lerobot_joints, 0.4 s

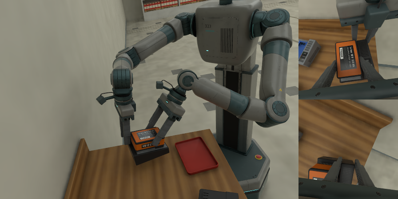R joints 81 14 -73 64 65 -97 -103, 782 -105 117, 15 -8 -99, -50 -87 0, 44. L joints 54 16 -48 103 -144 86 28, 733 -2 130, 58 -34 -74, -50 -86 0, 75. Torso joints 733. Camera 1195 489 684, -61 -61 -50, -63 76 -16
{"right_j1.pos": 80.6, "right_j2.pos": 13.6, "right_j3.pos": -72.6, "right_j4.pos": 64.2, "right_j5.pos": 65.1, "right_j6.pos": -96.9, "right_j7.pos": -103.4, "right_grip.pos": 34, "left_j1.pos": 54.3, "left_j2.pos": 16.3, "left_j3.pos": -48.1, "left_j4.pos": 102.7, "left_j5.pos": -144.5, "left_j6.pos": 85.6, "left_j7.pos": 27.9, "left_grip.pos": 58, "t1.pos": 732.8}

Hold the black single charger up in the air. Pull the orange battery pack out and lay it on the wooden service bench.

{"right_j1.pos": 82.6, "right_j2.pos": 13.5, "right_j3.pos": -71.6, "right_j4.pos": 64.5, "right_j5.pos": 66.0, "right_j6.pos": -99.0, "right_j7.pos": -103.5, "right_grip.pos": 26, "left_j1.pos": 55.5, "left_j2.pos": 17.7, "left_j3.pos": -46.9, "left_j4.pos": 107.6, "left_j5.pos": -142.5, "left_j6.pos": 90.0, "left_j7.pos": 29.8, "left_grip.pos": 50, "t1.pos": 733.0}
